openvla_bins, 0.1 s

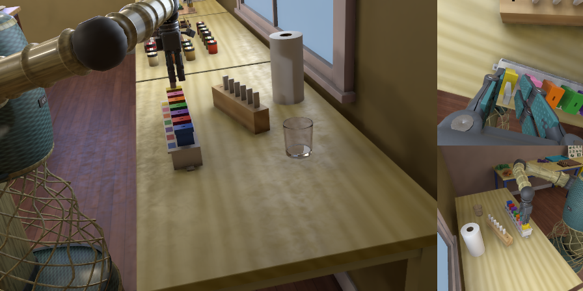R -140 -235 1498, 11 89 45, 18 42 -89, 29. Camera 604, -11 -89 -45

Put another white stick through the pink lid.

128 128 128 128 128 128 66
